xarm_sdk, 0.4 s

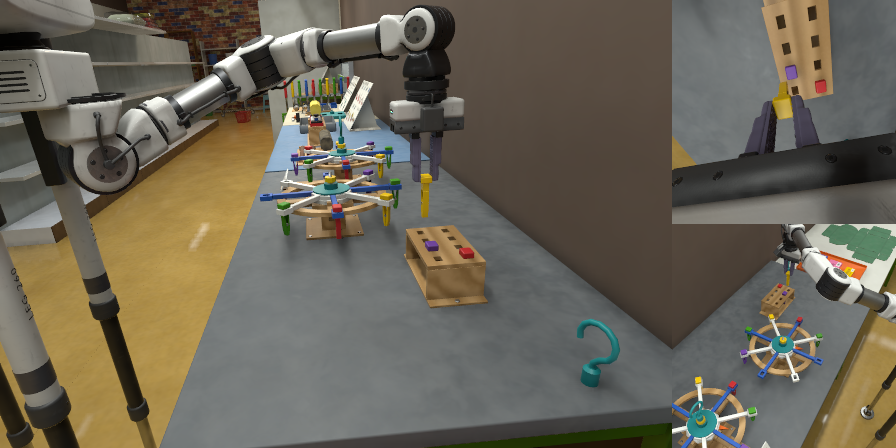R 783 -135 212, 0 0 -100, 99 -15 0, 19. Base. Camera 497 -791 402, 18 92 -36, 98 -21 -6
arm.set_servo_cartesian([783.0, -135.4, 212.4, 179.9, 0.1, 81.4])
arm.set_gripper_position(146)
base.move(0.0, 0.0, 0.0)

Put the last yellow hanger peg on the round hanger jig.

arm.set_servo_cartesian([763.0, -15.2, 222.1, 179.9, 0.1, 81.9])
arm.set_gripper_position(0)
